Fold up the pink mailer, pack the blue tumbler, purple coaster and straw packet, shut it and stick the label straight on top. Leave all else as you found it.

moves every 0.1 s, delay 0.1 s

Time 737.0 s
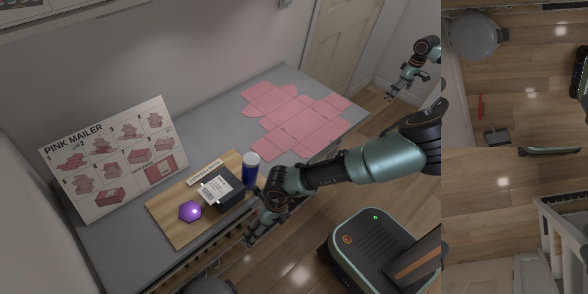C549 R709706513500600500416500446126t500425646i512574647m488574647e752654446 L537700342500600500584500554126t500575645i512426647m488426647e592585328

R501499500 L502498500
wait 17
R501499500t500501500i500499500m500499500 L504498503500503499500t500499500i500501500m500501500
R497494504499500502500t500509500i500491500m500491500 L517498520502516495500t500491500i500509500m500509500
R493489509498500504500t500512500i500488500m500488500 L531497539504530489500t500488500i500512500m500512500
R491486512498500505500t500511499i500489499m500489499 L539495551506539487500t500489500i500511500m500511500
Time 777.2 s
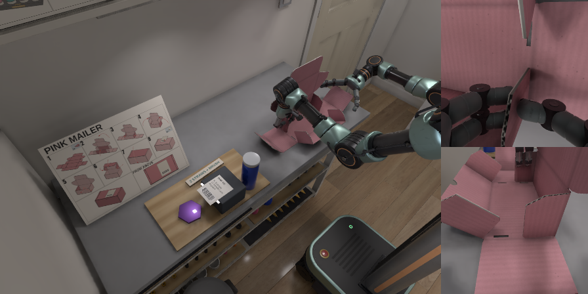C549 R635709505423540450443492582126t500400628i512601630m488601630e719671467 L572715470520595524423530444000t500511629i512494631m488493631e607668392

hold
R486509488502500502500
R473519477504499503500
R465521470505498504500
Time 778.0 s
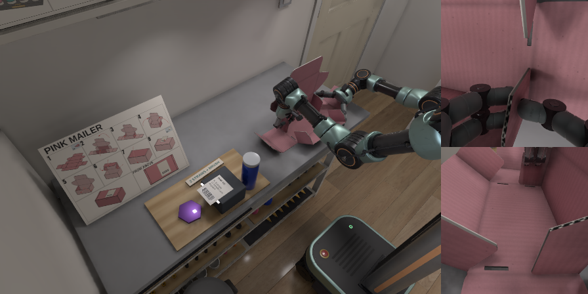C549 R618718491422539451441482579126t500398626i512601629m488601629e708675457 L572715470520595524423530444000t500511629i512494631m488493630e607668392

R496500495
hold
hold
R501499498t500504504m500495503
R503498498t500512510m500487508
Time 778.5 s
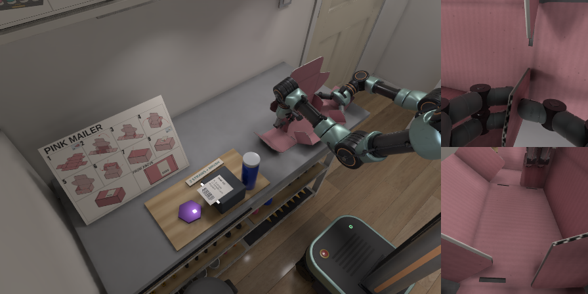C549 R617718490422539451442482579126t500398626i512602629m488601629e708676456 L572715470520595524423530444000t500511629i512494631m488494630e607668392

R503497500t500512510m500487508
R501496504499499499500t500501500m500488508
R500496506498500498500t500497497m500489508
R500497506497500498500t500505504i500498502m500499501
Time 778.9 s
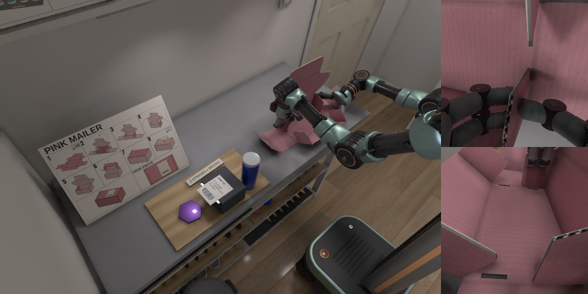C549 R618718491423540451441483579126t500407634i512602629m488589637e708676456 L572715470520595524423530444000t500511629i512494631m488494630e607668392

R500497505497500497500t500515510i500492506m500494502
R500495505497500497500t500524513i500487510m500489504
R499495505496501497500t500524510i500486509m500485505
R498496505496501497500t500519508i500486508m500483507
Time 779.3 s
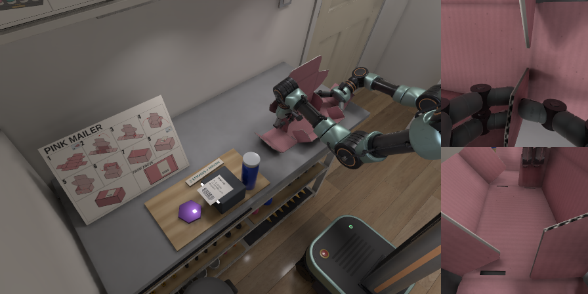C549 R618717493424540449440488579126t500415639i512595634m488582641e706674459 L572715470520595524423530443000t500511629i512494630m488494630e607668392

R498497505496500497500t500517507i500486506m500481507 Lt500495499i500508494m500504499
R498497505496500496500t500519507i500483506m500477508
R498497504497501497500t500518506i500486505m500478507
R498499503498501498500t500521506i500485506m500476506
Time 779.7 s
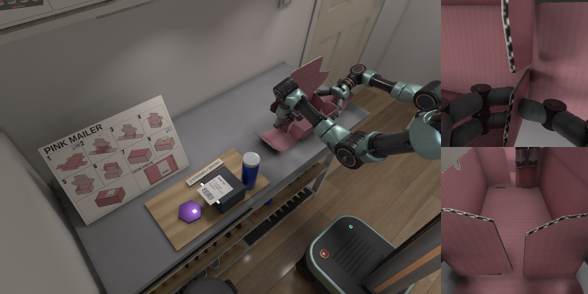C549 R617715496426540446440496580126t500429646i512577643m488572646e704672463 L572715470520595524423530444000t500511629i512494631m488494631e607668392

R498501501498500499500t500521504i500488505m500477504
R498503499t500522502i500488504m500475502
R498505498499501499500t500519501i500491503m500482502
R499505498t500515501i500493502m500485502
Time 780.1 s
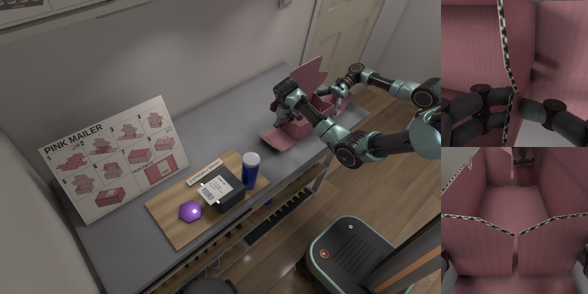C549 R617716497427540445440498580118t500432647i512569647m488567648e702671465 L572715470520595524423530444000t500511629i512494631m488494631e607668392

R499504498t500511502i500497502m500488502
Rt500508502i500500501m500492502
Rt500505502i500502500m500494502
Rt500504501i500503499m500495501
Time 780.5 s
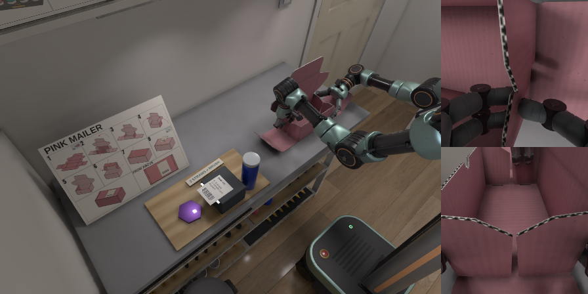C549 R617717497426540446440498580121t500431645i512570648m488567647e702670465 L572715470520595524423530444000t500511630i512494631m488494631e607668392

Rt500503501i500505498m500497501 Lt500496499i500506495m500503498
Rt500502501i500505498 Lt500499500i500502499m500501500
Ri500505498m500497501 Lt500501500i500499500m500499500
Rt500503501 Lt500503500i500498500m500498500
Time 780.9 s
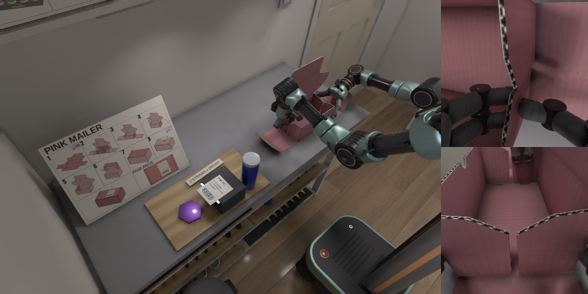C549 R617718497427541446440499580125t500429645i512574646m488569646e702670465 L572715470520595524423530444001t500511630i512494631m488493631e607668392

Rt500505501i500501499m500495501 Lt500504500i500497500m500497500
Rt500508502i500497501m500492502 Lt500505500i500495500m500495500
R501499499500500500500t500511503i500492503m500487503 Lt500511500i500486500m500487500
Rt500514504i500489504m500484504 Lt500518500i500482500m500482500
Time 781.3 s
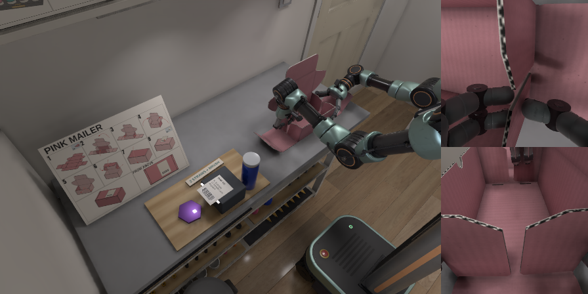C549 R616718497426541446440499580126t500428644i512576645m488571646e702671465 L572716470521595524423531444008t500515630i512491631m488490631e607668392

Rt500512503i500491503m500487503 Lt500518506i500475508m500475508
Rt500510502i500495502 Lt500515508m500482507
Rt500507502i500500501m500491502 Lm500488505
Rt500506501i500502500m500493502
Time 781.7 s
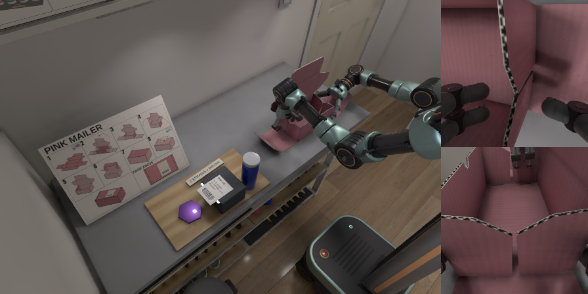C549 R616718497426541446440499580120t500432646i512570647m488568646e702671465 L572716470521595524423531444055t500537636i512465638m488465638e607668392

Rt500504501i500503499m500494501 Li500498500
R500500499m500495501
R500501499t500503501i500502499m500495501 L501495499
R501502499i500502499m500495501 L501484499
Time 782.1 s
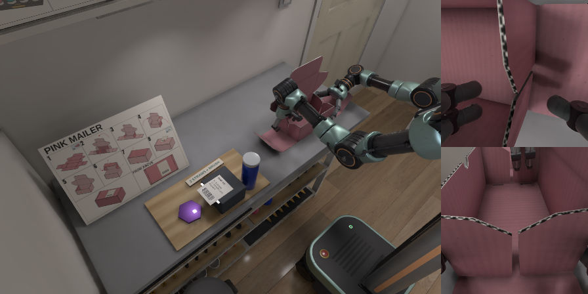C549 R616718497426541446440499580123t500431645i512573646m488569646e702670465 L572716470521595524423531444060t500539638i512462639m488462638e607668392

R501502499t500503501 L500471498
Rm500495502 L494461492501500499500
Rt500505501i500498501m500492502 L486458484502501497500
Rt500508502i500494503m500489503 L475465473504501494500
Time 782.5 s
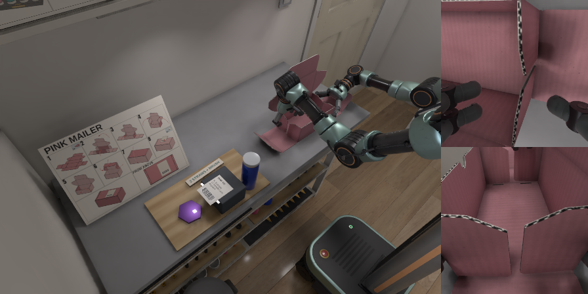C549 R616718497426540446440499580126t500429645i512576645m488571645e701670465 L571704468521595525424532444060t500539638i512462639m488462638e604668392

Rt500510502i500490503m500486503 L466477464505501492500
Rt500511502i500490503m500486503 L462493460503501492500
Rt500509502i500493502m500490502 L461504459501500493500
Rt500507502i500500501m500493502 L463515462499500495500
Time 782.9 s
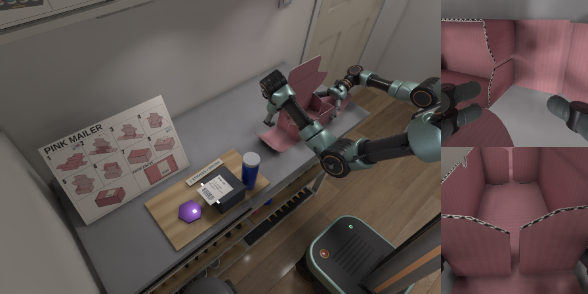C549 R616718497426541446440499580122t500431645i512570647m488568646e702670465 L559696456530591529426541447060t500539638i512462639m488462638e591667382

Rt500505502i500504499m500494502 L468525468498500497500
Rt500504502i500504499m500495502 L478537478498500498500
Rt500503501i500503499m500495501 L488547487499500498500
Rm500495501 L497542495
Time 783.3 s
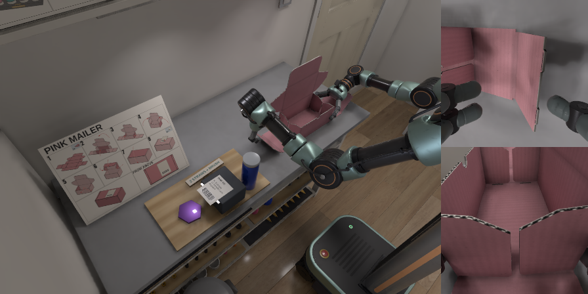C549 R616718497426541446440499580125t500430645i512574646m488569646e702670465 L546708443536590527429545446060t500539638i512462639m488462638e581665371

L501530499501500500500
Rt500506501i500497501m500492502 L502514500
Rt500507502i500495502m500491503
Ri500494502
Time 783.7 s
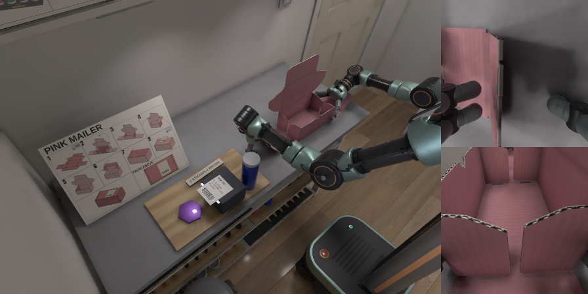C549 R616718497427541446440499580126t500429645i512576646m488570645e702670465 L545719442537589528429546446060t500539638i512462639m488462638e582666371

Rt500507502m500490503
Ri500496501m500492502
Rt500506502i500499501m500493502
Rm500494502
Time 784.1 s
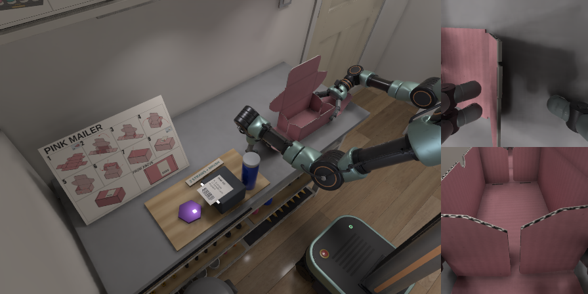C549 R616718497426541446440499580124t500429645i512573646m488569646e702670465 L545719442536589528429545446060t500539638i512462639m488462638e582666371

Rt500505502i500501500 L501498499
hold
Rt500506502i500497501m500491502
Rt500508502i500495502m500490502
